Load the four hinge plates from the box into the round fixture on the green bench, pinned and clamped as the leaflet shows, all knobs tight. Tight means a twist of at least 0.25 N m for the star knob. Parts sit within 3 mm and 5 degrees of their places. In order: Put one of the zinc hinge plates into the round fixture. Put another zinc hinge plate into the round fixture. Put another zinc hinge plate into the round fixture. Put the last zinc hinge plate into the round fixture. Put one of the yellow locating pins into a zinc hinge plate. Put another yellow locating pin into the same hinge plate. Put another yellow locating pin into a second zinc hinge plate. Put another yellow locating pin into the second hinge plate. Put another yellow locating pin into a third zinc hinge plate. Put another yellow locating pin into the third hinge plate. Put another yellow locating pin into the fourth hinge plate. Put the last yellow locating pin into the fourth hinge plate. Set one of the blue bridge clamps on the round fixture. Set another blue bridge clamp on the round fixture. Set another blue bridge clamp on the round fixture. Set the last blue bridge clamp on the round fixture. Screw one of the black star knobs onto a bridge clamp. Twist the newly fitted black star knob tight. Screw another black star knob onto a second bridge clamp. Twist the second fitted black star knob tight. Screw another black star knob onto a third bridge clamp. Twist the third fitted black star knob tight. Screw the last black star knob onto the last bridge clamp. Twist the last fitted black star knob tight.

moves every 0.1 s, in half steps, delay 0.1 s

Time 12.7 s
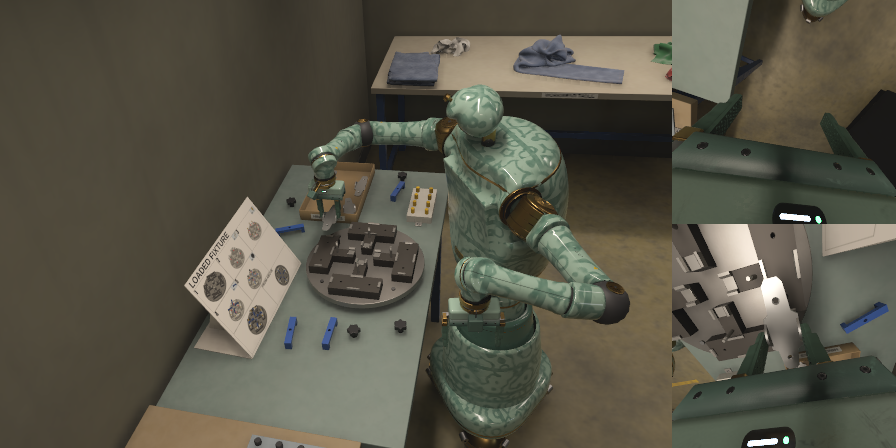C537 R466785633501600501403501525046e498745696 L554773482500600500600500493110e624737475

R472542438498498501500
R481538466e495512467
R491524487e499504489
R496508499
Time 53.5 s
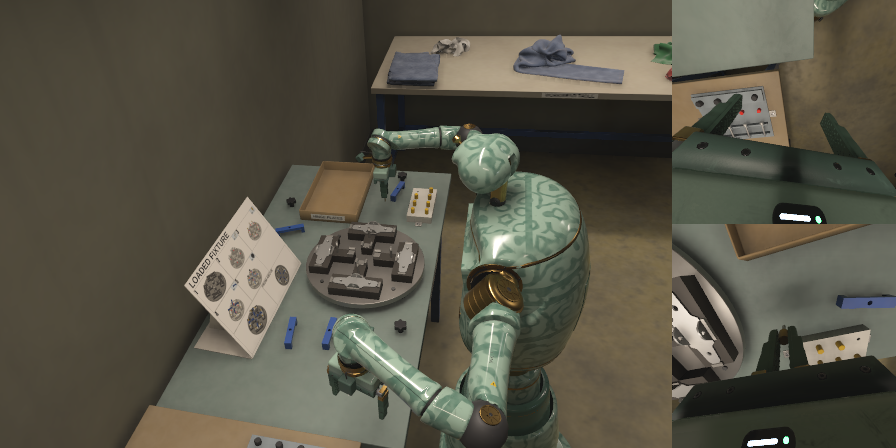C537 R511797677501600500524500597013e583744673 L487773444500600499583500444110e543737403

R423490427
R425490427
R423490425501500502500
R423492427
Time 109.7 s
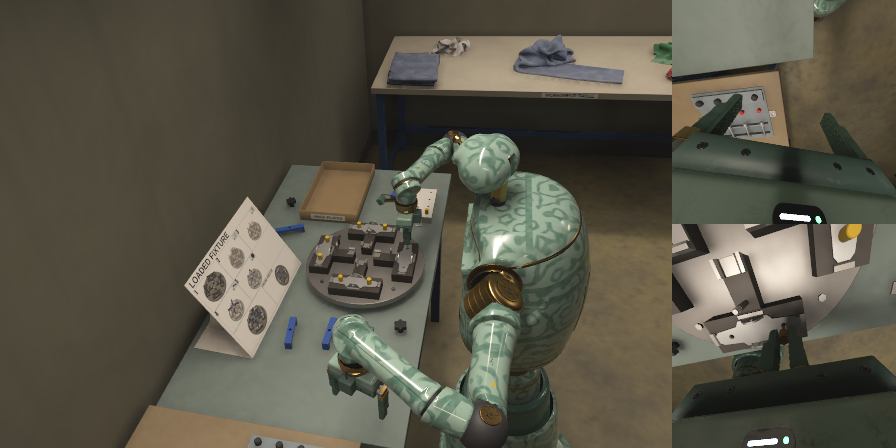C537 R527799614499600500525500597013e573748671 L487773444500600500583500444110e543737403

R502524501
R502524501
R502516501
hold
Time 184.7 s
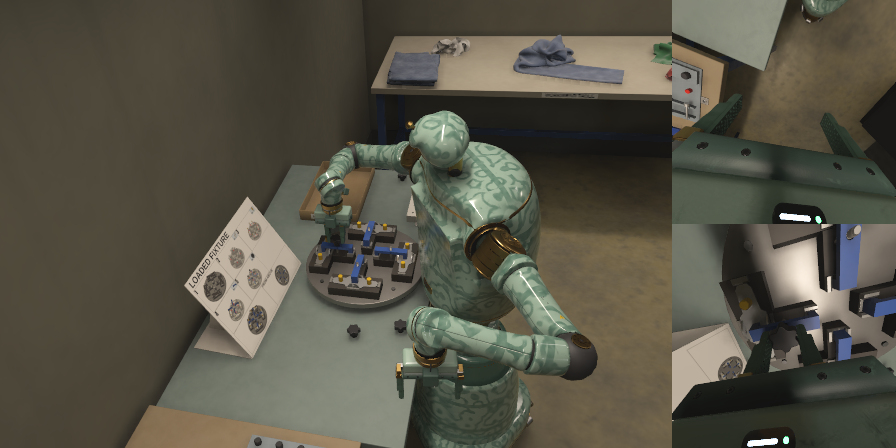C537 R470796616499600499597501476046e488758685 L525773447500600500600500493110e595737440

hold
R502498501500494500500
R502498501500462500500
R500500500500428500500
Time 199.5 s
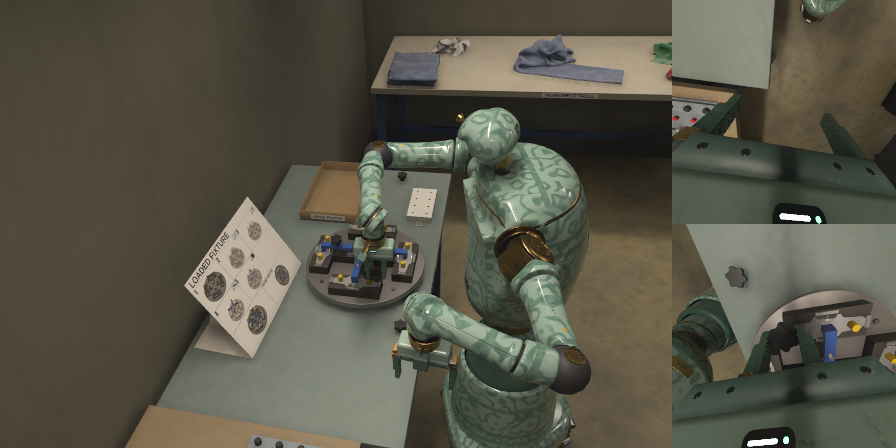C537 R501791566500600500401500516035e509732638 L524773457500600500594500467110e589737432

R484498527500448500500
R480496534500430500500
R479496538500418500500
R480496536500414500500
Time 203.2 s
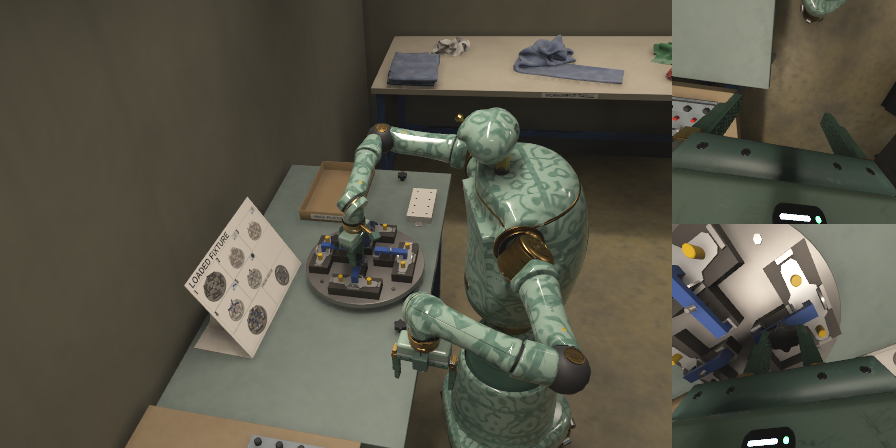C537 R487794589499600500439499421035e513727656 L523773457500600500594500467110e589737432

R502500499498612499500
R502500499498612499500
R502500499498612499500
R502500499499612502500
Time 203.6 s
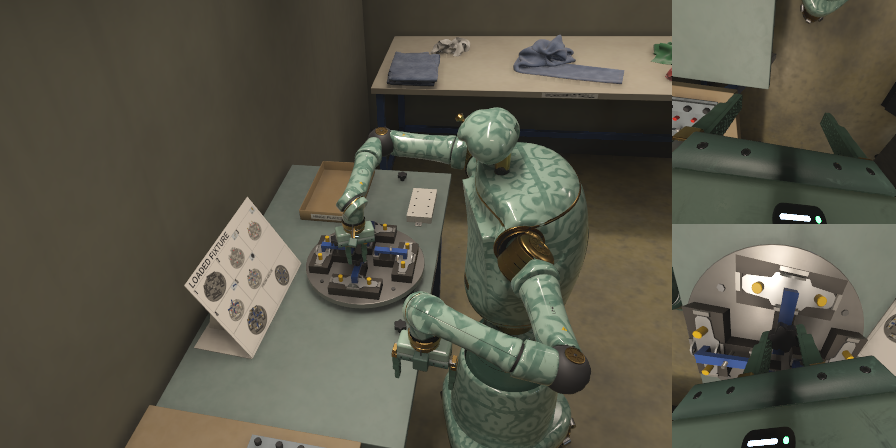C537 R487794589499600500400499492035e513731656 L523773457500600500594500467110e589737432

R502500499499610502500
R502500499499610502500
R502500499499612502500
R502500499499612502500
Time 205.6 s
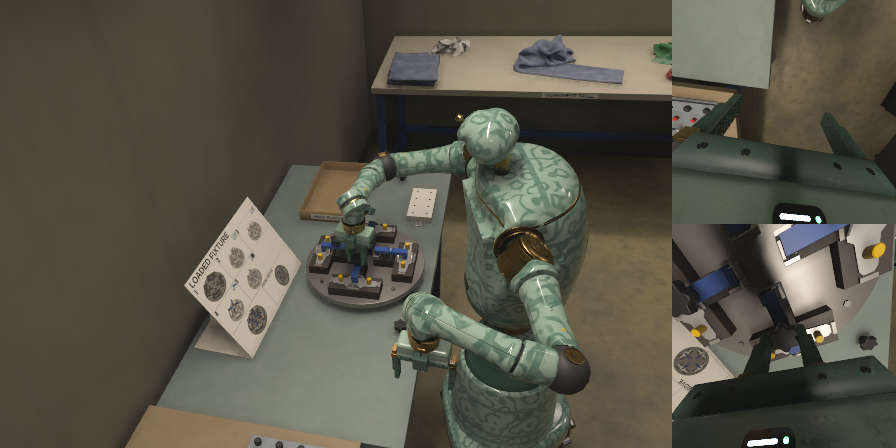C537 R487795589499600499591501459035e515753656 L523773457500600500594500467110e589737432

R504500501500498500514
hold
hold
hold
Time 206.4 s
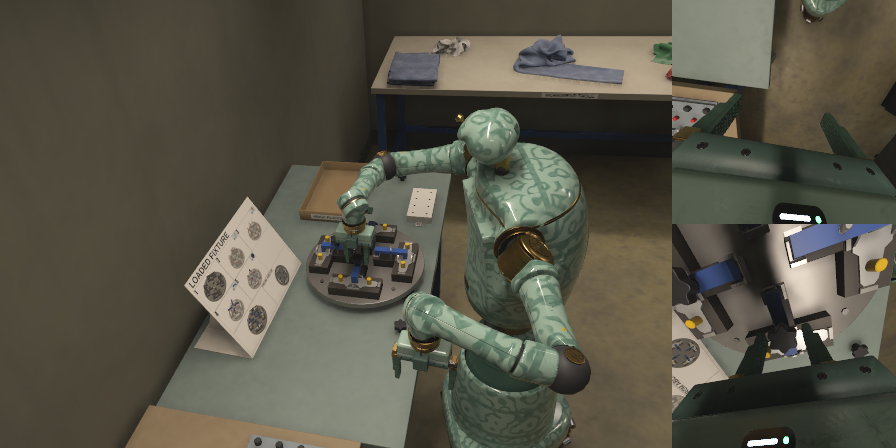C537 R487795589499600499597501477049e515753656 L524773457500600500594500467110e589737432

R502500501500394500500
R502500501500390500500
R500498500500390500500
R500498500500390500500
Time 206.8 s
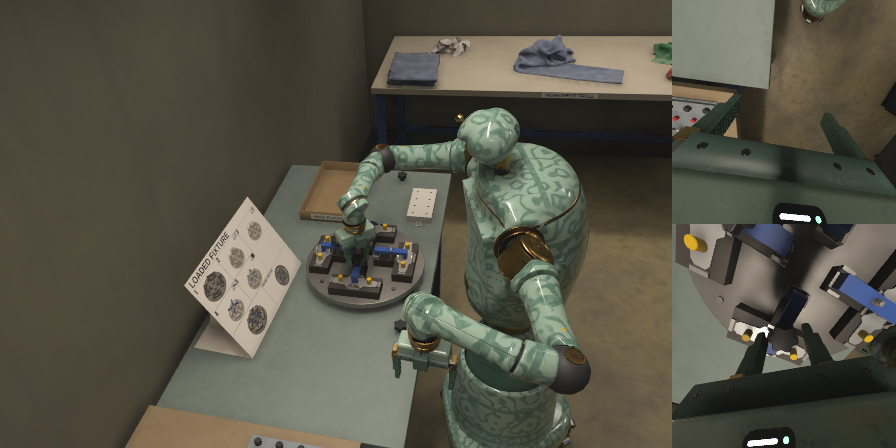C537 R487795589499600500585501553049e514746657 L524773457500600500594500467110e589737432

R502498501500388500500
R502498501500390500500
R500498500500390500500
R500498500500390500500
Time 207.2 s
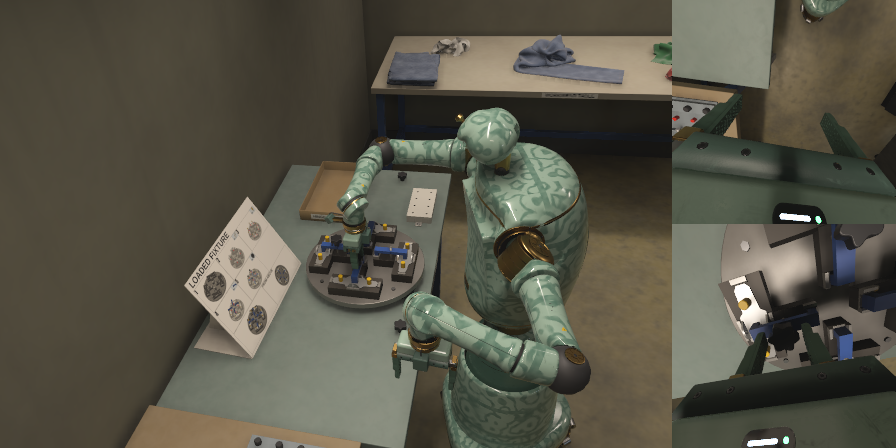C537 R487795589499600500518500598049e513740657 L524773457500600500594500467110e589737432

R500498500500390500500
R500498500500390500500
R499498502500390500500
R501498502500390500500
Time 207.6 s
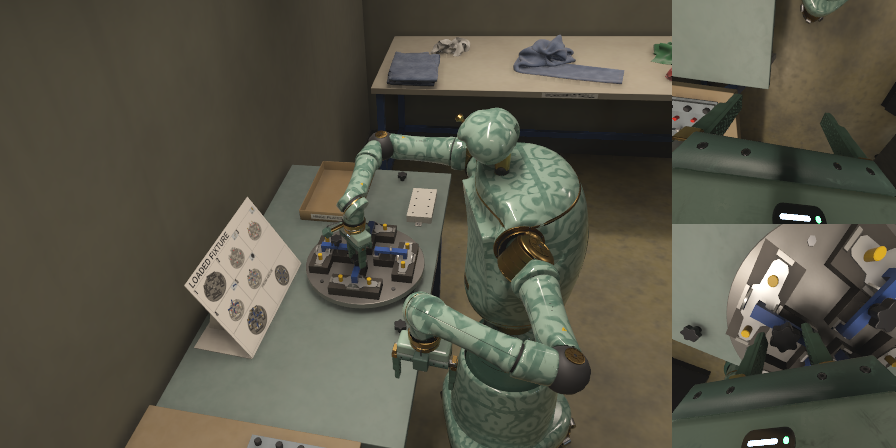C537 R487795589499600500439499580049e513734657 L524773457500600500594500467110e589737432

R502500501500388500500
R500498500500388500500
R500498500501390498500
R500498500500390500500
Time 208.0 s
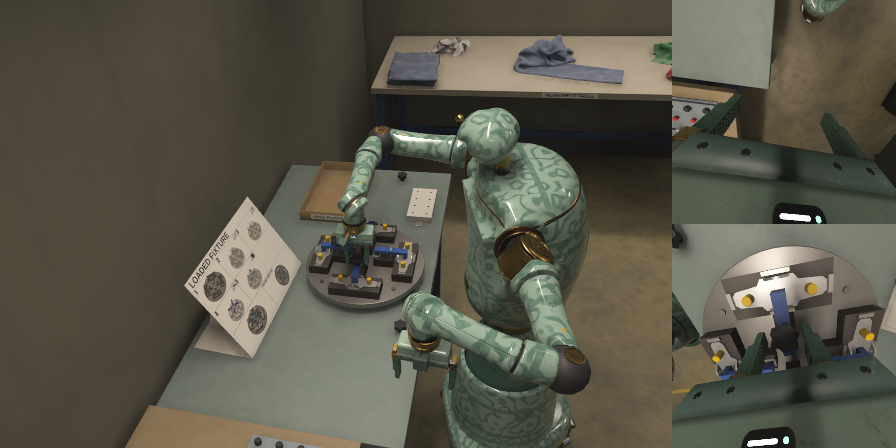C537 R487795589499600500400499508049e513729656 L523773457500600500594500467110e589737432

R500500500500390500500
R502500501500390500500
R500498500500390500500
R500498500500388500500
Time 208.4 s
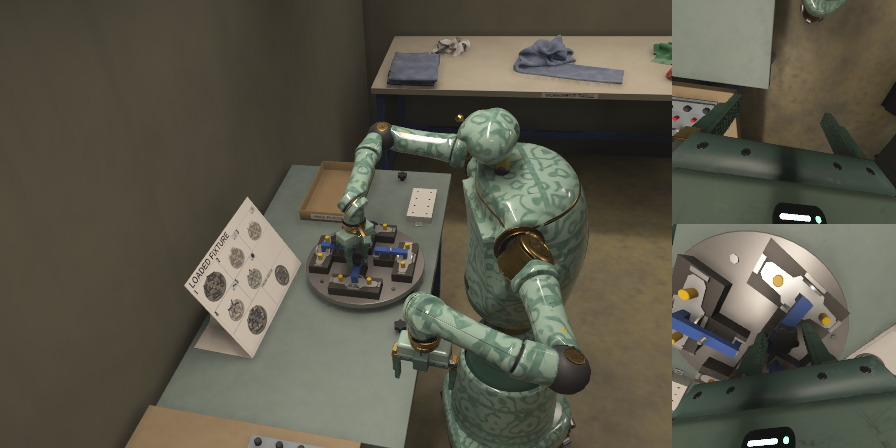C537 R487795589499600500426499432049e513725655 L523773457500600500594500467110e589737432

R502498501500390500500
R502498501500398500500
R502500501500414500500
R499500502502448501500
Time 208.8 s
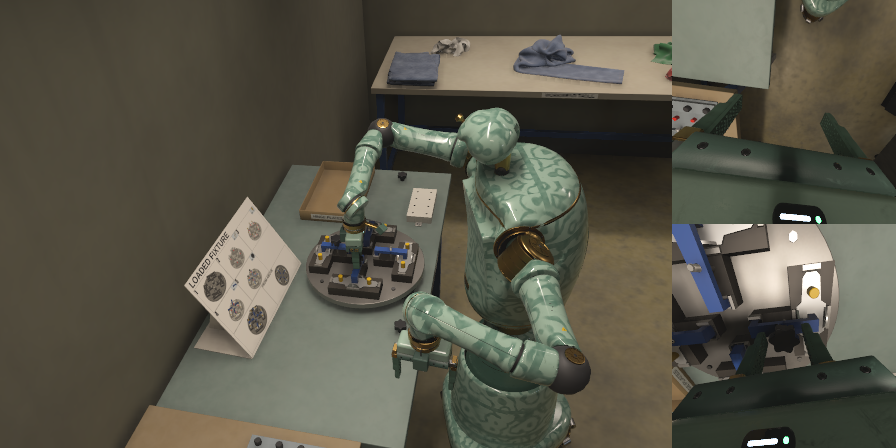C537 R487795589499600499496499400049e513722655 L524773457500600500594500467110e589737432

hold
R500498500500498500500
R500498500500500500460
R502500501500500500460
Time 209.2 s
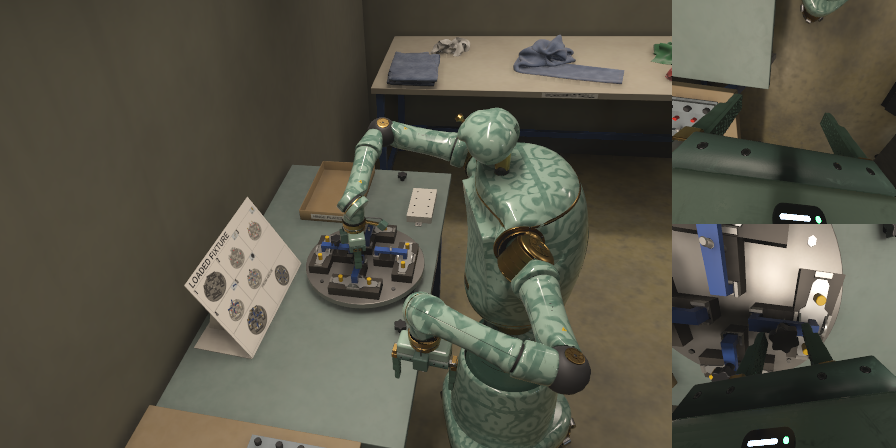C537 R487795589498600500511500401049e513721654 L523773457500600500594500467110e589737432

R502500501500502500460
R502500501500502500490
R502500501500506500490
R502500501500536500490
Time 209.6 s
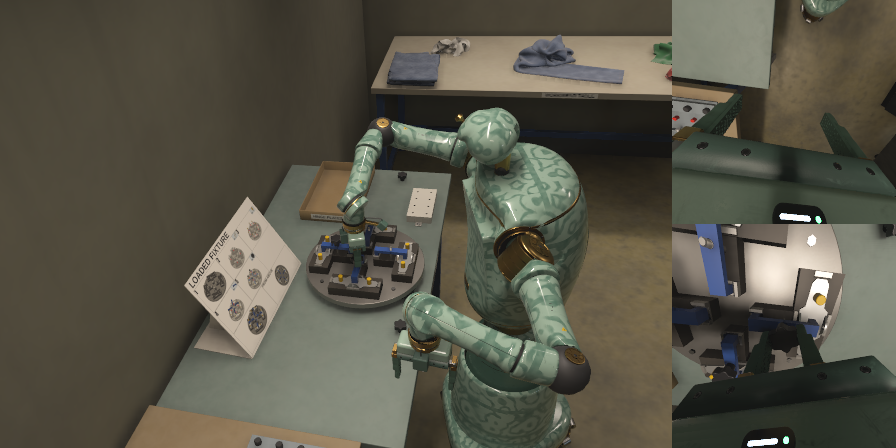C537 R487795589498600500510500401035e513721654 L523773457500600500594500467110e589737432

R502500501498572499500
R502500501498596499500
R502500501500606500500e498522506
R502500501498610499500
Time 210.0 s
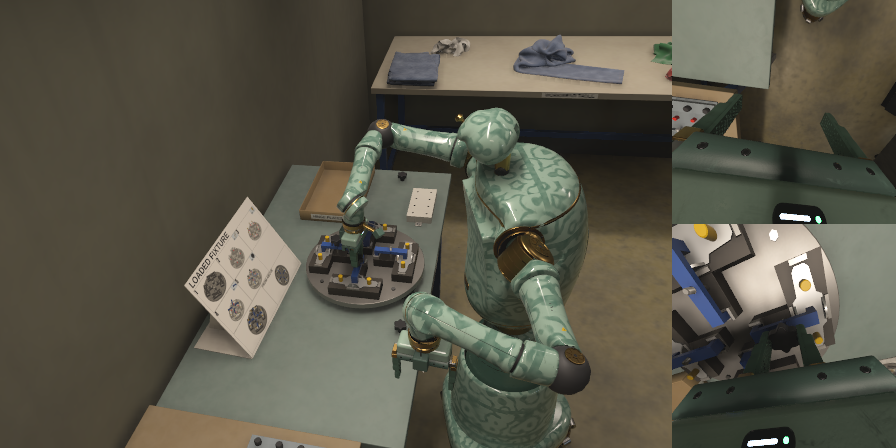C537 R487795589499600500456500410035e513723655 L523773457500600500594500467110e589737432

R502500501498610499500
R502500501500610500500
R502500501500612500500
R502500501499612502500
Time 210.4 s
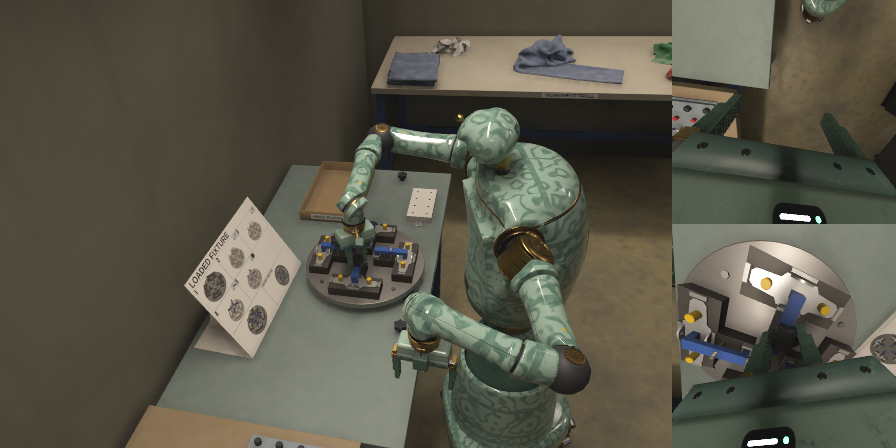C537 R487795589499600500404499472035e513727655 L523773457500600500594500467110e589737432

R502500501499610502500
R502500501499610502500
R502500501499610502500
R502500501499612502500
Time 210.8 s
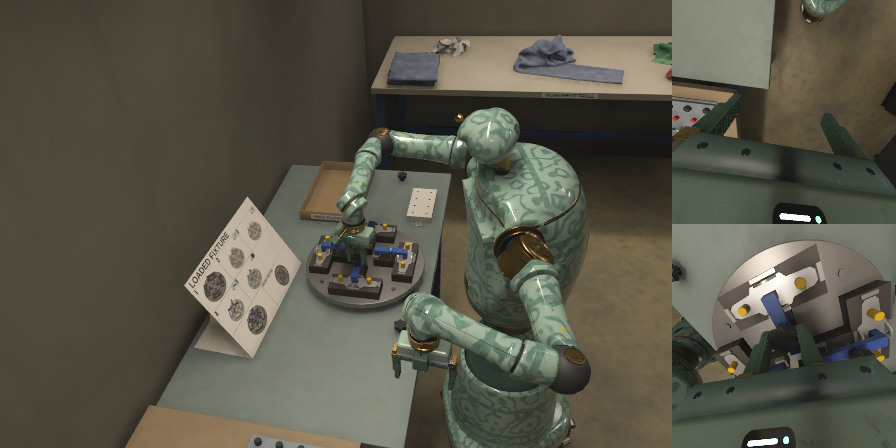C537 R487795589500600500415500552035e513731656 L523773457500600500594500467110e589737432

R502498501499612502500
R502498501499610502500
R502498499499610502500
R502498499499610502500
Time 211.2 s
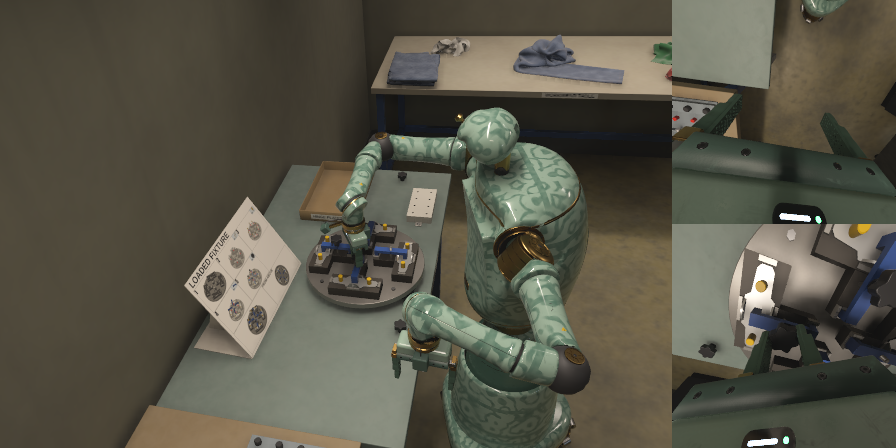C537 R487795589500600500481500598035e513735657 L523773457500600500594500467110e589737432

R502498499500610500500
R502498499502612501500
R504498499502612501500e502532499
R502498499500610500500
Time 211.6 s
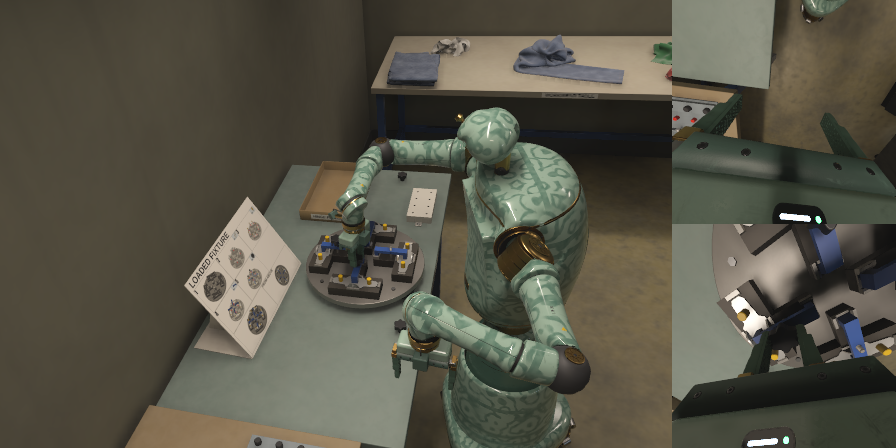C537 R487795589499600499560501580035e513740657 L523773457500600500594500467110e589737432

R502498499500610500500
R502498499500612500500
R502498499500610500500
R502498499500600500500
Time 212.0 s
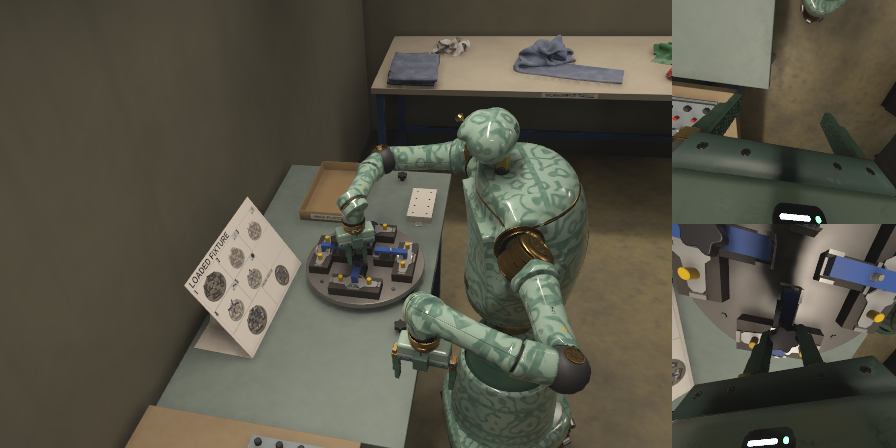C537 R487795589499600499600501510035e514747657 L523773457500600500594500467110e589737432

R502498499500586500500
R502498499500552500500
R502498499500518500500
hold
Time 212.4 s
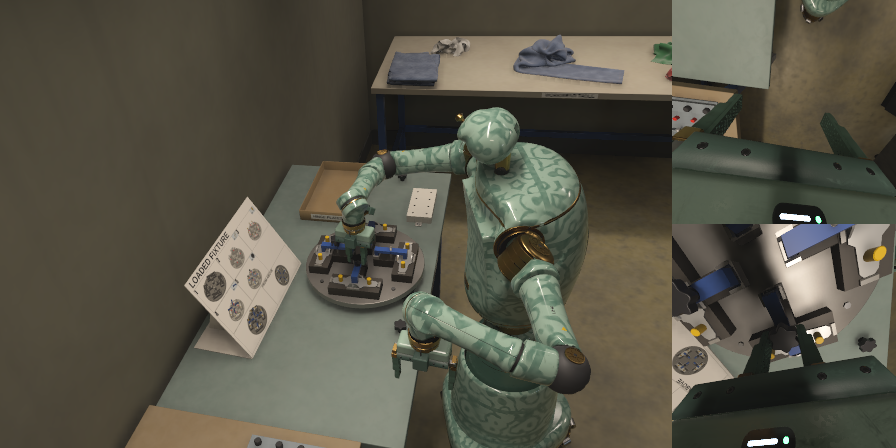C537 R487795589499600499591501460035e514752656 L523773457500600500594500467110e589737432

R502498499500500500500
hold
R502498499500498500514
hold
hold
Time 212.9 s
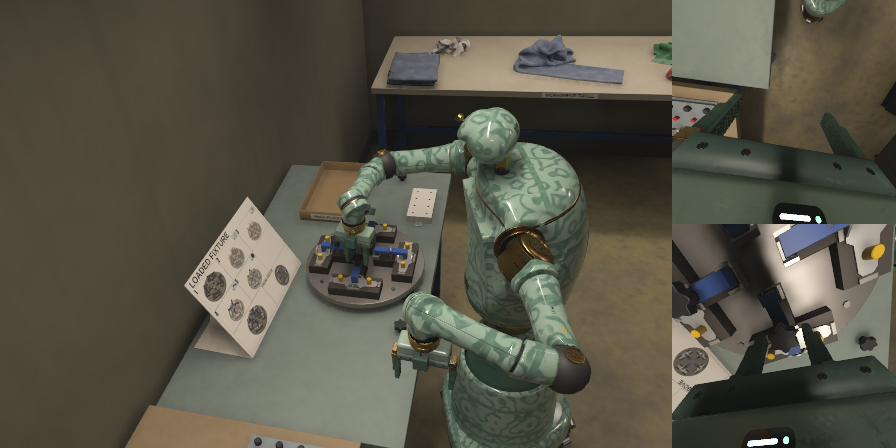C537 R487795589499600499591501459049e514752656 L523773457500600500594500467110e589737432

R500500500500500500500
R500500500500494500500
R502498501500464500500
R502498501500428500500
R502498501500406500500
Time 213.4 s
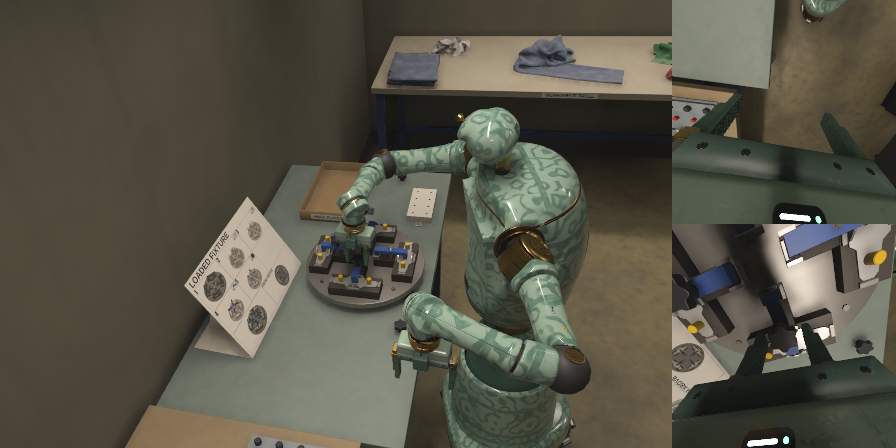C537 R487795589499600499595501470049e514751656 L523773457500600500594500467110e589737432

R500498500500394500500
R500498500500390500500
R499500502500390500500
R501498502500390500500
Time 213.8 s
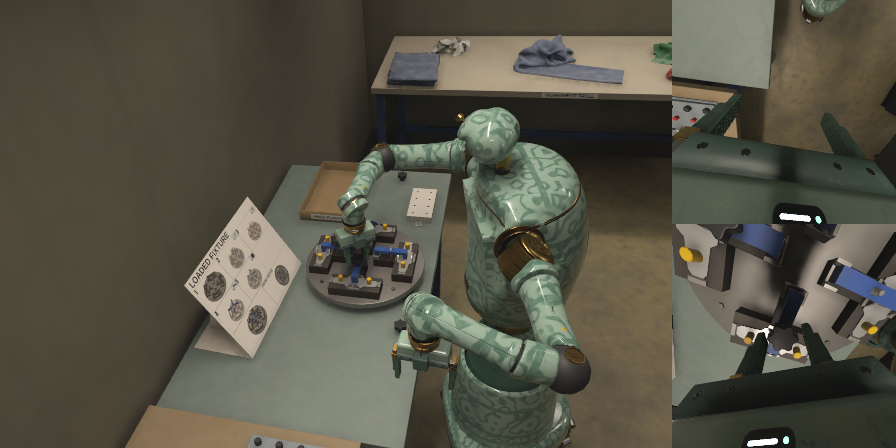C537 R487795589499600500590501544049e513745657 L523773457500600500594500467110e589737432

R502498501500390500500
R500498500500390500500
R500498500500388500500
R500498500500388500500e499482502
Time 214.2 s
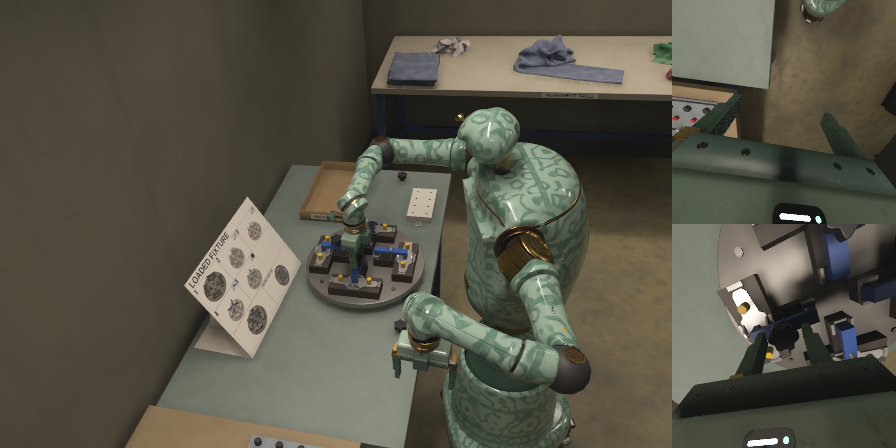C537 R487795589499600500528500596049e513738657 L524773457500600500594500467110e589737432

R502498501500390500500
R502500501500390500500
R500498500500390500500
R500498500500390500500
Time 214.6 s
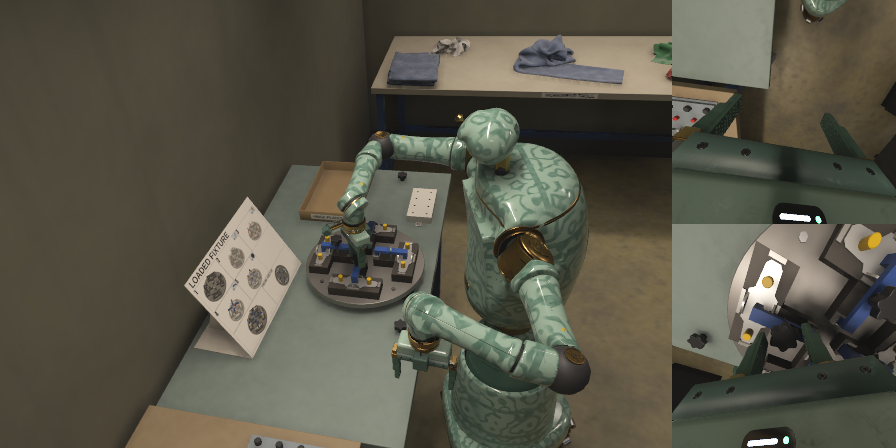C537 R487795589499600500448499585049e513734657 L523773457500600500594500467110e589737432

R500500500500390500500
R500500500500388500500
R500498500500388500500
R502498501500390500500
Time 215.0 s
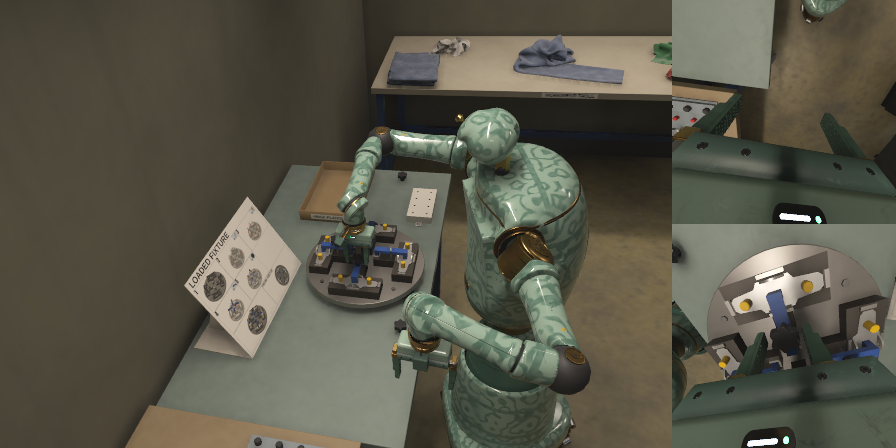C537 R487795589499600500402499519049e513729656 L523773457500600500594500467110e589737432

R501498502500390500500
R501498502501390498500
R500498500500390500500
R500500500500388500500
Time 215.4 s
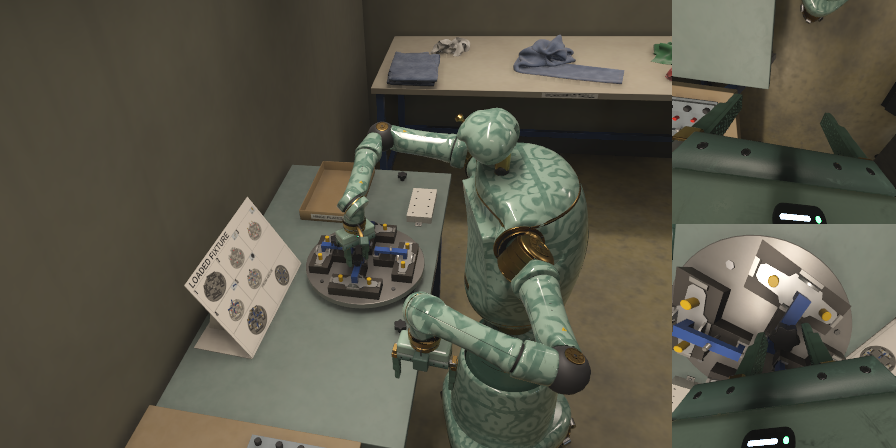C537 R487795589499600500420499440049e513725655 L524773457500600500594500467110e589737432

R500500500500390500500
R500498500500398500500
R502498501500414500500
R500498500502448501500
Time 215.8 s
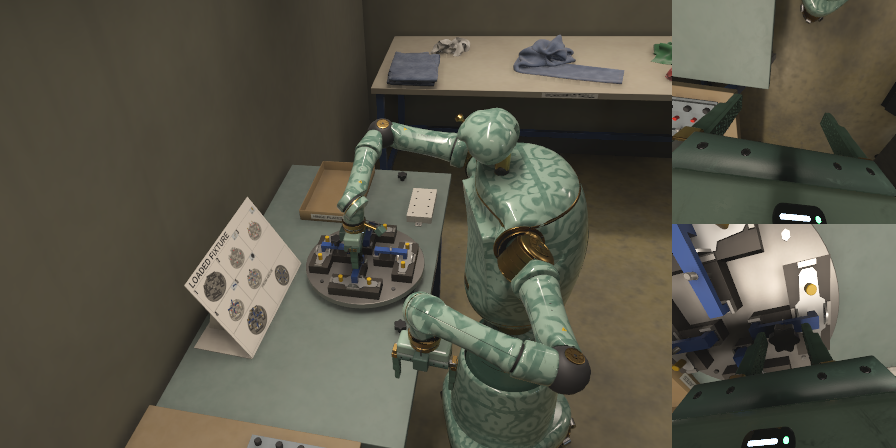C537 R487795589499600499488499401049e513722655 L523773457500600500594500467110e589737432

hold
R502500501500498500500
R502500501500500500460
R502498501500500500460
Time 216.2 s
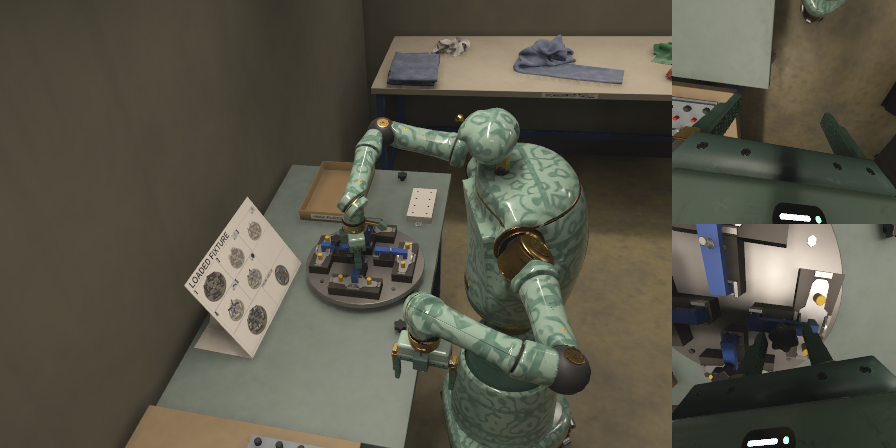C537 R487795589499600500511500401049e513721654 L523773457500600500594500467110e589737432

R500498500500502500460
R500498500500502500490
R500498500500506500490
R500498500500536500490
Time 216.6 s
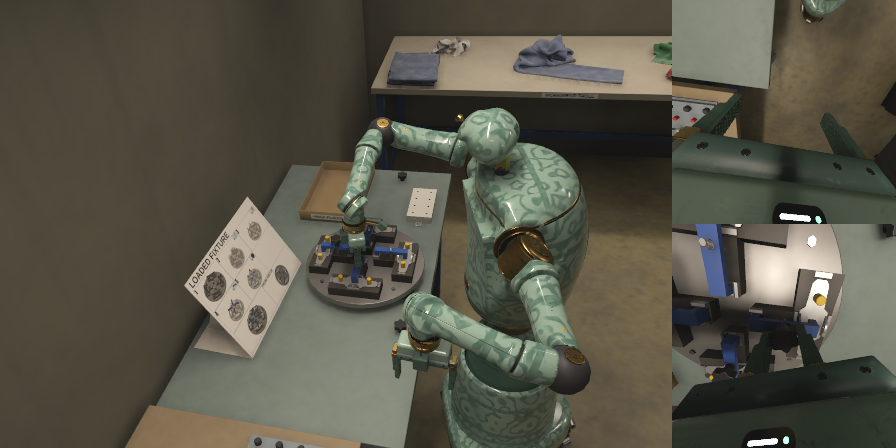C537 R487795589499600500510500401035e513721654 L524773457500600500594500467110e589737432

R500498500500572500500
R500498500498596499500
R500498500498606499500
R500498500500610500500e500522508
